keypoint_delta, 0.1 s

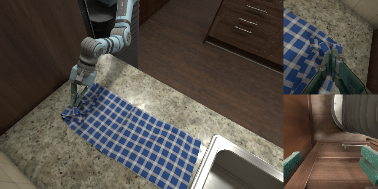R -544 821 1010, 0 100 0, 82 0 -57, 120. L -252 566 315, -38 75 -55, -92 -36 15, 2. Camera 1527, 3 85 53, 100 -3 0

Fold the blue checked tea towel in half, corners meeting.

R500500500 L499498500504502499496499501
